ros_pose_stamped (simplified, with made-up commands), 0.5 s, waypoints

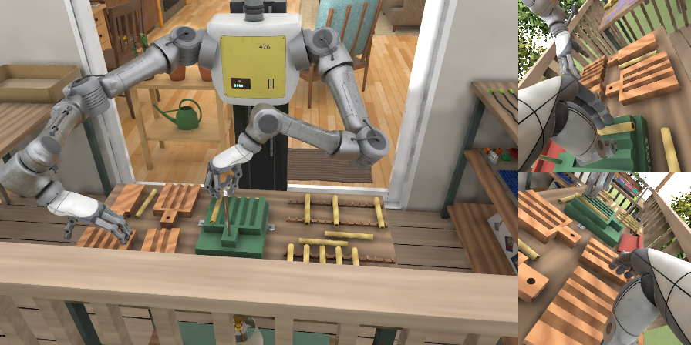R 733 -337 879, 0 5 -100, 1 100 5, 104, tips 7 -26 125, 25 129 124, 7 129 125, -11 130 121. L 567 -42 907, 10 -5 -99, -42 91 -9, 23, tips 15 -31 134, 26 -70 135, 7 -70 135, -11 -44 71. Base. Camera 1417 153 1574, -81 -9 -57, -9 100 -3
right_pose: {position: {x: 0.7325, y: -0.3373, z: 0.8789}, orientation: {x: -0.006, y: -1.000, z: -0.023, w: 0.001}}
right_gripper: {position: 0.1037}
right_thumb: {thumb_x: 0.0068, thumb_y: -0.0265, thumb_z: 0.1254}
right_index: {index_x: 0.0249, index_y: 0.1290, index_z: 0.1243}
right_middle: {middle_x: 0.0065, middle_y: 0.1290, middle_z: 0.1247}
right_ring: {ring_x: -0.0114, ring_y: 0.1299, ring_z: 0.1211}
left_pose: {position: {x: 0.5672, y: -0.0417, z: 0.9071}, orientation: {x: -0.215, y: 0.975, z: -0.036, w: 0.041}}
left_gripper: {position: 0.0227}
left_thumb: {thumb_x: 0.0154, thumb_y: -0.0311, thumb_z: 0.1340}
left_index: {index_x: 0.0255, index_y: -0.0698, index_z: 0.1353}
left_middle: {middle_x: 0.0068, middle_y: -0.0702, middle_z: 0.1348}
left_ring: {ring_x: -0.0105, ring_y: -0.0435, ring_z: 0.0708}
base: {forward: 0.0000, left: 0.0000, turn_left: 0.000}

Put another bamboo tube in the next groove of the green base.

right_pose: {position: {x: 0.7327, y: -0.3373, z: 0.8788}, orientation: {x: -0.007, y: -1.000, z: -0.023, w: 0.001}}
right_thumb: {thumb_x: 0.0066, thumb_y: -0.0269, thumb_z: 0.1253}
right_index: {index_x: 0.0248, index_y: 0.1286, index_z: 0.1245}
right_middle: {middle_x: 0.0065, middle_y: 0.1288, middle_z: 0.1251}
right_ring: {ring_x: -0.0114, ring_y: 0.1294, ring_z: 0.1211}
left_pose: {position: {x: 0.5293, y: -0.0225, z: 0.9038}, orientation: {x: -0.486, y: 0.865, z: -0.086, w: 0.089}}
left_thumb: {thumb_x: 0.0158, thumb_y: -0.0309, thumb_z: 0.1340}
left_index: {index_x: 0.0255, index_y: -0.0699, index_z: 0.1352}
left_middle: {middle_x: 0.0068, middle_y: -0.0703, middle_z: 0.1348}
left_ring: {ring_x: -0.0106, ring_y: -0.0440, ring_z: 0.0705}
